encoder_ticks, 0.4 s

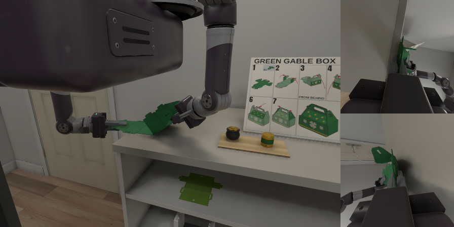R joints 12 52 69 60 -66 -60 68, 443 -88 53, 51 70 -50, 2 -59 -81, 6. L joints 28 104 18 56 -91 -85 89, 435 138 3, 46 -88 -9, 1 -9 100, 6. Torso joints 845. Base. Camera -196 -304 290, 89 33 -30, 34 -94 -2
2183,2635,2837,2730,1302,1360,2822,6,2370,3236,2257,2689,1016,1081,3058,6,845,0,0,2048

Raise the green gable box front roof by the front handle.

2075,2474,2895,2818,1474,1483,2716,0,2350,3066,2332,2841,1058,1192,2945,0,845,0,0,2048
